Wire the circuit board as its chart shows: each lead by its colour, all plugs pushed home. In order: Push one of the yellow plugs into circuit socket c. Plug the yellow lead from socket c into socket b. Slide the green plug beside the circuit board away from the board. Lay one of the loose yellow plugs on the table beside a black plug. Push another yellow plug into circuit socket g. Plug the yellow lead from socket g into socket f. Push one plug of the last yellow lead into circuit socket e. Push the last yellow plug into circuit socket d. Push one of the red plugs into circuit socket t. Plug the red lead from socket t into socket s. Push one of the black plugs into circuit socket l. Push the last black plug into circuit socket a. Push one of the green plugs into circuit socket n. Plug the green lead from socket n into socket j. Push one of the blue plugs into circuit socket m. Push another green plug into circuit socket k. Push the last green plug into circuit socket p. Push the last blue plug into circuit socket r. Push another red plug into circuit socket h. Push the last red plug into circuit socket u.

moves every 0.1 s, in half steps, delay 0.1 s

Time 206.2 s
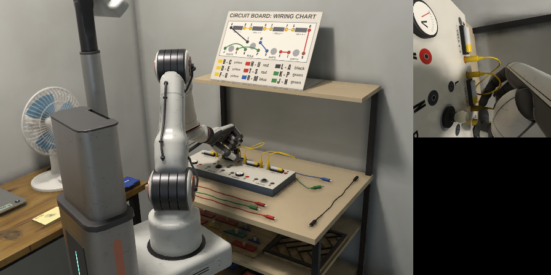C520 R524679680572570499517484597000t521554654i529579656m509564590r486560580l469560572e470563575

R503496497t504500499i499499498m500497510r500499505l501497507
R500492497t503492501i498508501m500499510r500497511l502495509
R494484498t503492501i498510501m500500509r500498507l501498509
R487472497t502492501i498509502m500500507r500500503l500499505
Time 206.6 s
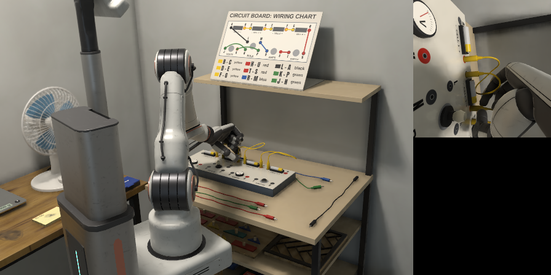C520 R524678680572570498518484597005t524548654i526586656m509562601r486557590l470555582e470562574

R479458497t501497500i499503500m500500505r500500503
R474452499t500500499i499499500l500500502
R484466500t500501500r500500503
R496488499500500500500i500499500r500500502
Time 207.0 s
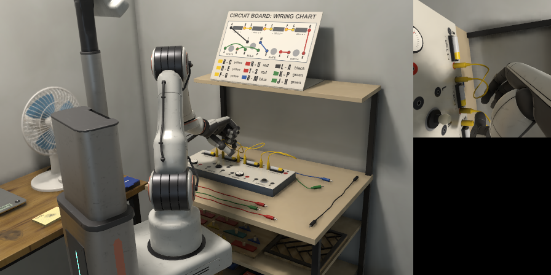C520 R520669680572570499518484597008t525545654i525588657m509562605r486558593l469555585e468559569

hold
R500500497
hold
R498496499
R487486502500500503500
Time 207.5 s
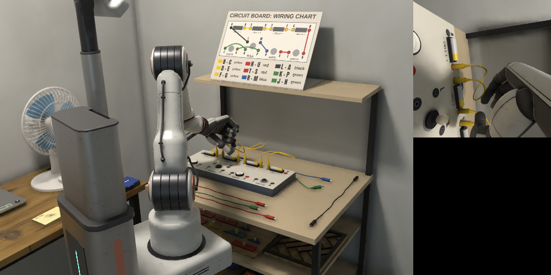C520 R520669680572570499517484597008t525545655i525588657m509562605r486557594l469555585e468559569

R472470505499500504500
R455452506500500506500
R444438507501500508500
R435430508502500513500
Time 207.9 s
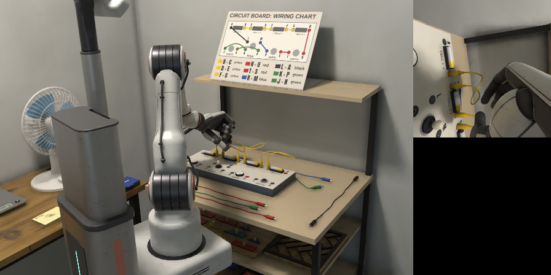C520 R512662681569572499518485597008t525545655i525588657m509562605r486557594l469556585e466557563

R433428508503500515500
R428426507504500517500
R426432503506500518500
R435462489505504522500
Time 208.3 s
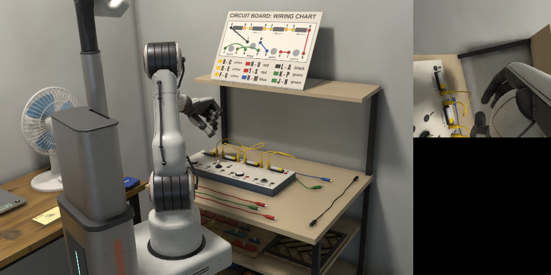C520 R497648683561579501519484597008t525545655i525588657m509562605r486557594l469556585e464554555

R447498478503506527500
R455536464502510528500
R458564454501514533500
R461580448503516534500
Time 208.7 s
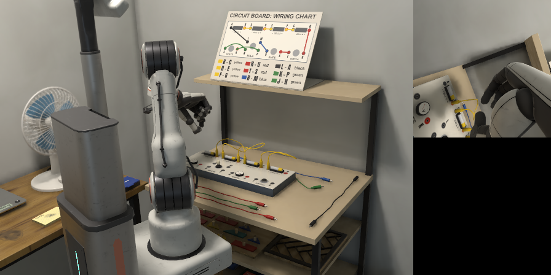C520 R483653676542591500529486595008t525545655i525588657m509562605r486557594l469556585e464553550

R466582447501516533500
R468584446501516533500
R469584447504518532500
R474574451504516530500
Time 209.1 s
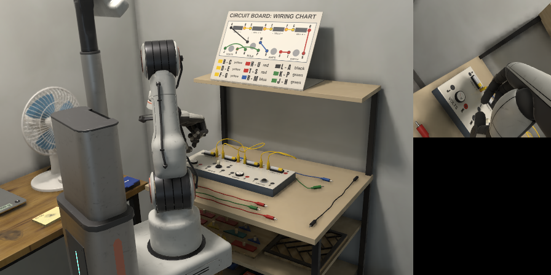C520 R475669667523597499541492591008t525545655i525588657m509562605r486557594l469556585e464553549

R478564455503514527500
R482550463502512523500
R485538471500510516500
R492522482499506510500
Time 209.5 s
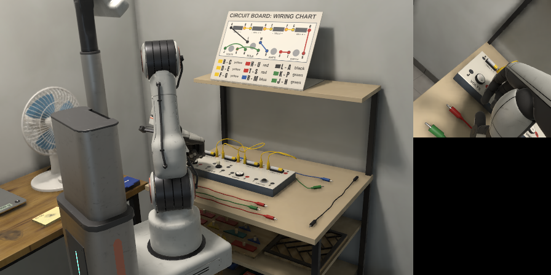C520 R469682658505600500551498586008t525545655i525588657m509562605r486557594l469556585e464553549

hold
hold
hold
hold
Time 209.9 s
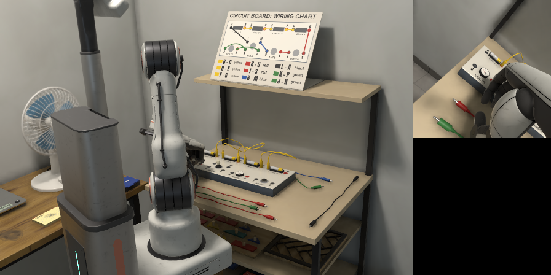C520 R468684657502600499553500585008t525545655i525588657m509562605r486557594l469556585e464553549

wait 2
R503498500
hold
R501500498
hold
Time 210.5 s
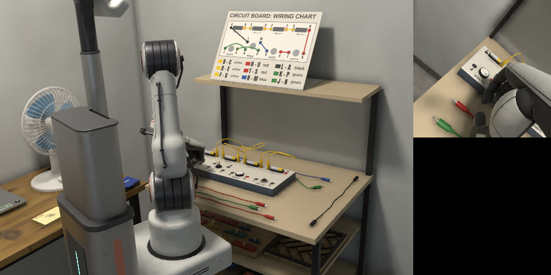C520 R468684657502600499553500585008t525545655i525588657m509562605r486557594l469556585e464553549

hold
R489506504505498507500
R478516510510498513500
R477526512511500518500
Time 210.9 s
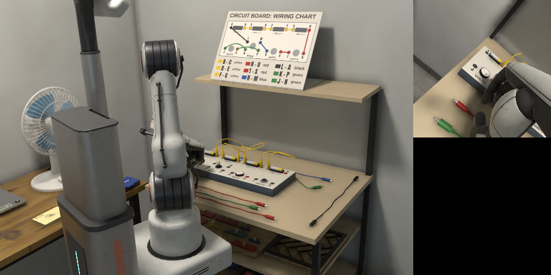C520 R466686658498600502552499585008t525545655i525588657m509562605r486557594l469556585e464553550

R481530507511500518500
R487528502508500512500
R494524500
R500520500
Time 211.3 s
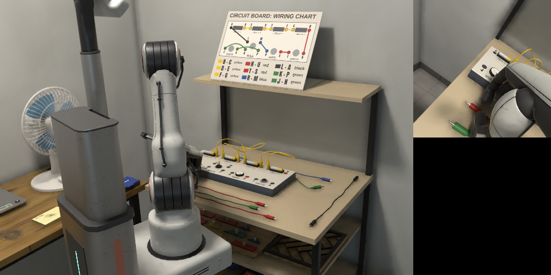C520 R462692660489599507552500585008t525545655i525588657m509562605r486557594l469556585e464554555

R501512498
hold
R501508498
hold
